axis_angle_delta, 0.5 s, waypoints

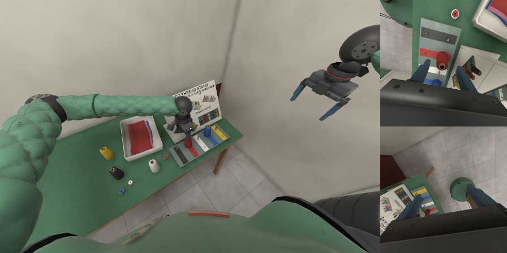R 442 -516 412, 0 0 -100, -95 -30 0, 110. L 567 -44 159, 0 0 -100, 90 43 0, 64. Base. Head -8 50. Camera 137 -17 745, 63 -9 -77, -14 -99 0

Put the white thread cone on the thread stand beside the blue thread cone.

right position: 0.0 0.1 0.1
left position: -9.5 16.6 -1.0; rotation: 0.24 0.97 0.05 0.2
base: 0.0 0.0 0.0
